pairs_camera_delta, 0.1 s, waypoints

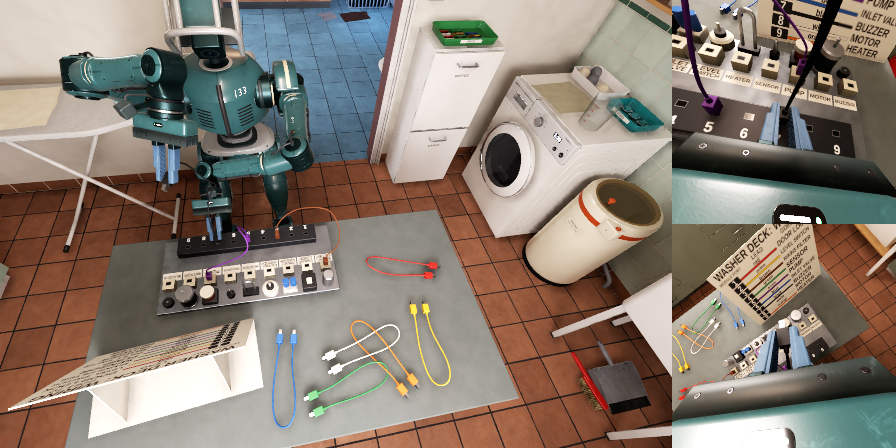R -356 -101 676, -17 91 37, -97 -21 7, 17. L -384 40 1024, 11 99 1, -98 11 -15, 13. Base. Camera 968, 6 -57 -82

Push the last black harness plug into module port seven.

R: position x=+0 y=-1 z=+0 grip=-17 | L: position x=+0 y=+4 z=+4 rotation rx=+0.0 ry=-0.1 rz=-0.1 grip=-13 | base forward=+0 left=+0 turn_left=+0.0
